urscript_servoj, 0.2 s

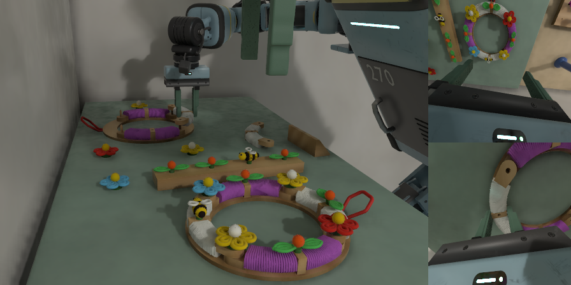R joints 119 55 -93 106 -94 85 -44, 507 -288 41, 0 -1 -100, 99 11 0, 32. L joints 152 55 -97 109 112 -100 55, 462 276 255, 0 0 -100, 0 100 0, 110. Torso joints 322. Base. Camera 574 700 305, -14 -93 -33, -99 14 2
servoj([2.0807, 0.9574, -1.6314, 1.8554, -1.6432, 1.4832, -0.7764]) # right
rq_move(182) # right
servoj([2.6578, 0.9592, -1.7014, 1.9082, 1.9489, -1.7490, 0.9650]) # left
rq_move(0) # left
set_torso([0.322])
set_base([0.000, 0.000, 0.0000])

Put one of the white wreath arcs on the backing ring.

servoj([2.0833, 0.9535, -1.6733, 1.8502, -1.6533, 1.4434, -0.7747]) # right
rq_move(254) # right
